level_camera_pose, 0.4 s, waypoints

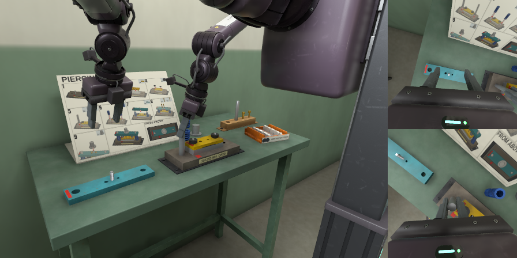R -30 282 752, -31 95 5, 13 0 99, 19. L -230 209 629, -25 94 24, 68 -1 74, 60. Base. Camera 391, 1 34 94, 100 -4 0
R492570438469595505513500599019 L442552407475594524568499574060 B500500500

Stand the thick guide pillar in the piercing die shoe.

R493572438469595505513500599033
